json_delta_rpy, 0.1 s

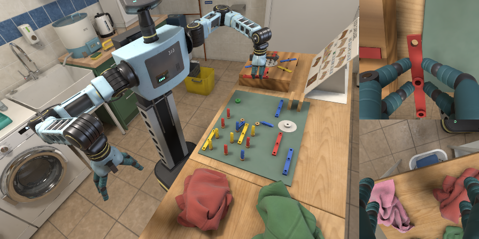R 361 -440 258, 0 0 -100, 0 100 0, 112, tips 19 -66 131, 19 66 131, -19 66 131, -19 -66 131. L 316 436 124, 0 -1 -100, 32 -95 1, 9, tips 19 9 130, 19 -16 131, -19 -13 131, -19 13 130. Base. Camera 796 -450 776, -62 40 -68, 67 71 -19

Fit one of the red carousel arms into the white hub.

{"left": {"position": {"x": -2.2, "y": 17.4, "z": 1.7}, "rotation": {"roll": 0.3, "pitch": 0.2, "yaw": 10.0}, "grip": 0.00}}
